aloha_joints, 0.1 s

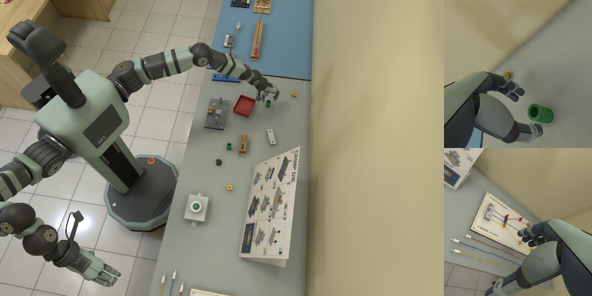R joints 164 57 43 105 71 -15 -47, 479 -342 387, 0 0 -100, 100 0 0, 81, tips 13 -10 103, 18 89 104, 3 90 105, -11 90 102. L joints 109 48 -6 56 6 -9 -6, 509 658 63, -1 0 -100, -67 -74 1, 48, tips 13 -9 105, 20 -69 106, 5 -69 105, -8 -34 55. Torso joints 754. Base. Camera 800 -204 1241, -26 37 -89, 83 55 -1
[1.902, 0.839, -0.106, 0.985, 0.112, -0.161, -0.106, 0.59, 0.013, -0.009, 0.105, 0.020, -0.069, 0.106, 0.005, -0.069, 0.105, -0.008, -0.034, 0.055, 2.856, 0.993, 0.757, 1.832, 1.237, -0.254, -0.828, 1.00, 0.013, -0.010, 0.103, 0.018, 0.089, 0.104, 0.003, 0.090, 0.105, -0.011, 0.090, 0.102, 0.754, 0.000, 0.000, 0.000]

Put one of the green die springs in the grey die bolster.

[1.907, 0.839, -0.108, 0.993, 0.114, -0.156, -0.106, 0.59, 0.013, -0.009, 0.105, 0.020, -0.069, 0.106, 0.005, -0.070, 0.105, -0.008, -0.034, 0.055, 2.855, 0.993, 0.757, 1.832, 1.237, -0.254, -0.828, 1.00, 0.013, -0.010, 0.103, 0.018, 0.089, 0.104, 0.003, 0.090, 0.105, -0.011, 0.090, 0.102, 0.754, 0.000, 0.000, 0.000]
